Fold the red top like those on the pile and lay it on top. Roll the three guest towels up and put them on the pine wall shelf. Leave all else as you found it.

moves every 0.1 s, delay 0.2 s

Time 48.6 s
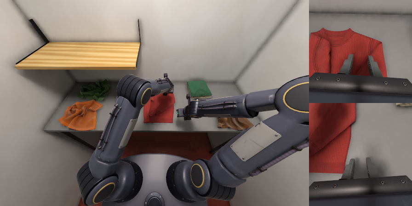C552 R544650343496590544600500508028e579536281 L521650397505582556599500490036e484558308 E500552

R482504497 L519504506502500500500
R481504497501500500500 L520505505502501500500
R480504498 L520505505
R479504498 L519505504502500499500
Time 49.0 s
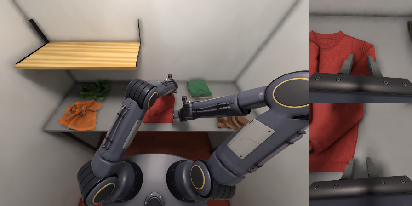C552 R537653342496589545600500508028e576537286 L531652400506581558599500489036e489564310 E500552

R480504499501500500500 L518505503
R486503499 L512502501
hold
L500499499
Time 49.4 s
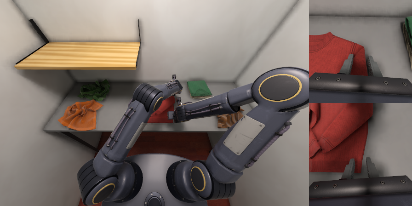C552 R530654342496589545600500508028e573539292 L537654402507580559599500489036e493569310 E500552

hold
R500500499 L499500499
R500506499 L499504499
R499512499 L499510499
R499514499 L499512499
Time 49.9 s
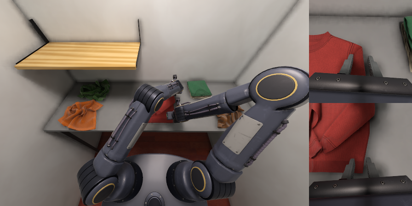C552 R530655342496589545600500508028e573540293 L537654402507580560599500489036e494569310 E500552

R499512499 L499510500
R499508499 L499508499
R499506499 L499507499
R500504499 L499505499
